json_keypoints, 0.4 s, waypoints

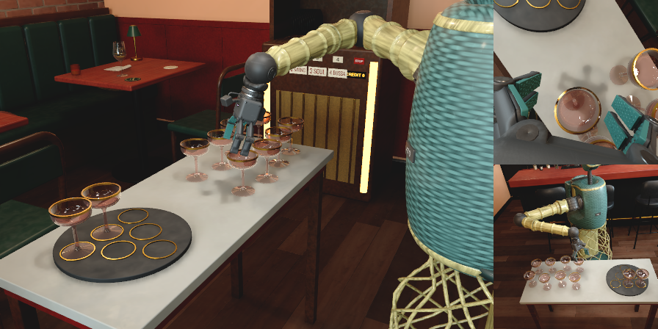R 588 -356 151, 33 9 -94, 26 -97 0, 112. Base. Camera 464 916 621, 7 -92 -38, -100 -6 -2
{"arm": {"points": [548.8, -366.5, 264.4, 571.0, -292.5, 151.3, 604.9, -420.1, 151.5]}, "base": [0.0, 0.0, 0.000]}

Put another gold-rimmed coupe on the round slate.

{"arm": {"points": [524.4, -388.0, 245.7, 546.0, -314.1, 132.5, 579.5, -441.7, 132.5]}}
